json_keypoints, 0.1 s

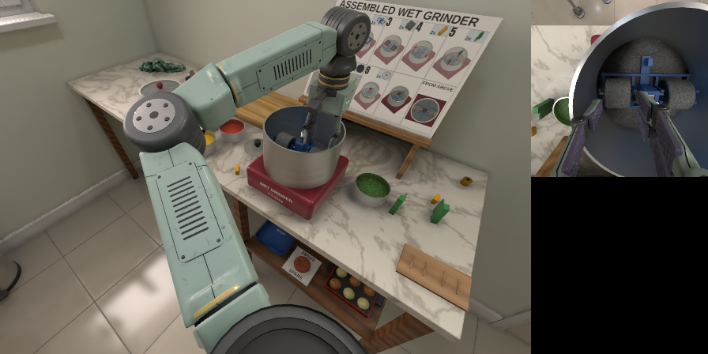R 740 -3 978, 0 0 -100, 41 91 0, 51. Base. Camera 234 19 1348, 67 17 -73, 24 -97 0
{"arm": {"points": [740.0, -3.4, 1097.8, 725.0, -35.7, 977.9, 754.1, 28.8, 977.7]}, "base": [0.0, 0.0, 0.000]}

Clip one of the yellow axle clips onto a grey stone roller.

{"arm": {"points": [744.8, -6.4, 1126.8, 729.9, -38.6, 1006.8, 759.0, 25.9, 1006.8]}, "base": [-0.1, -0.2, 0.000]}
